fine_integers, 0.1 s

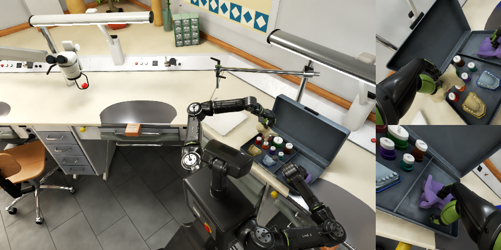R 510 -42 21, 2 0 -100, 100 5 2, 49, tips 15 16 124, 23 79 125, 6 81 125, -10 40 66, -22 39 59. L 558 227 173, 6 -3 -100, -92 38 -7, 1, tips 16 -41 123, 23 -58 125, 6 -56 124, -10 -43 56, -22 -42 51. Base. Camera -316 -392 1235, 35 61 -71, 83 -55 -6
51042,-4209,2115,21605,22646,159,4932,1494,1556,12441,2337,7880,12529,613,8096,12527,-1007,4027,6589,-2162,3884,5940,55758,22667,17302,-17236,25829,-948,111,1555,-4119,12293,2333,-5822,12509,597,-5636,12443,-973,-4265,5550,-2205,-4200,5076,0,0,0

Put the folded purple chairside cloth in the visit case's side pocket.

51202,-4160,2603,21308,22929,138,4970,1502,1537,12441,2335,7806,12524,615,8149,12586,-1009,4022,6643,-2108,3903,5913,55766,22673,17304,-17235,25830,-947,0,1714,-5558,11732,2222,-4995,12195,554,-4868,12074,-990,-4209,5594,-2173,-4200,5077,-7,11,0
